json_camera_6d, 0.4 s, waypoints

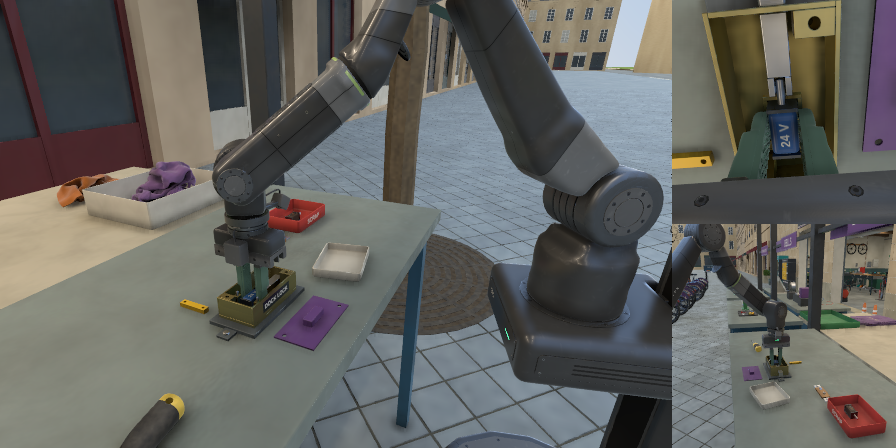R -141 120 679, 0 92 38, 90 16 -40, 21. Base. Camera 404, 0 -93 -38
{"arm": {"position": [-0.141, 0.120, 0.679], "rotation": [0.428, -0.343, 0.836, 0.904, 0.164, -0.395], "gripper": 0.021}, "base": [0.000, 0.000, 0.000]}

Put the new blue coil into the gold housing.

{"arm": {"position": [-0.141, 0.121, 0.680], "rotation": [0.428, -0.343, 0.836, 0.904, 0.164, -0.395], "gripper": 0.031}, "base": [0.000, 0.000, 0.000]}
